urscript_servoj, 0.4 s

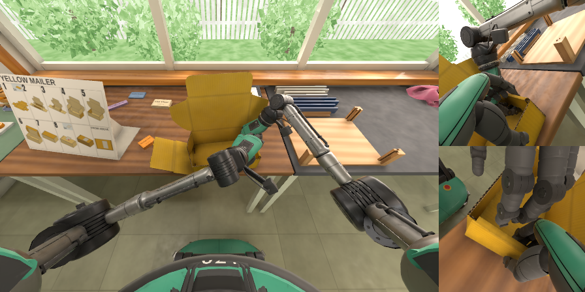R joints 43 23 -31 80 62 -93 -68, 508 -140 803, 1 -18 -98, -10 98 -18, 4, tips 17 40 122, 23 58 124, 4 59 124, -11 59 120, -28 60 109. L joints 35 19 -65 120 -1 -67 42, 413 -116 882, 29 -20 -94, -77 53 -35, 73, tips 15 -3 124, 21 -91 126, 4 -90 125, -13 -91 122, -27 -93 108. Torso joints 255. Base. Head 0 45. Camera 128 0 1301, 62 0 -79, -1 -100 0
servoj([0.7528, 0.4033, -0.5425, 1.3887, 1.0752, -1.6290, -1.1931]) # right
rq_move(244) # right
set_thumb([0.017, 0.040, 0.122]) # right
set_index([0.023, 0.058, 0.124]) # right
set_middle([0.004, 0.059, 0.124]) # right
set_ring([-0.011, 0.059, 0.120]) # right
set_little([-0.028, 0.060, 0.109]) # right
servoj([0.6142, 0.3301, -1.1283, 2.0859, -0.0176, -1.1668, 0.7330]) # left
rq_move(61) # left
set_thumb([0.015, -0.003, 0.124]) # left
set_index([0.021, -0.091, 0.126]) # left
set_middle([0.004, -0.090, 0.125]) # left
set_ring([-0.013, -0.091, 0.122]) # left
set_little([-0.027, -0.093, 0.108]) # left
set_torso([0.255])
set_base([0.000, 0.000, 0.0000])
set_head([-0.0067, 0.7932])

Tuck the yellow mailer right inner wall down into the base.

servoj([0.7541, 0.4006, -0.5298, 1.3722, 1.0588, -1.6042, -1.1496]) # right
rq_move(255) # right
set_thumb([0.020, 0.072, 0.103]) # right
set_index([0.019, 0.036, 0.113]) # right
set_middle([0.005, 0.051, 0.120]) # right
set_ring([-0.012, 0.054, 0.118]) # right
servoj([0.6470, 0.3718, -1.1055, 2.0706, 0.0990, -1.0868, 0.6662]) # left
rq_move(62) # left
set_thumb([0.015, -0.003, 0.125]) # left
set_middle([0.004, -0.091, 0.126]) # left
set_ring([-0.013, -0.092, 0.122]) # left
set_little([-0.027, -0.092, 0.108]) # left
set_base([0.000, 0.000, 0.0001])
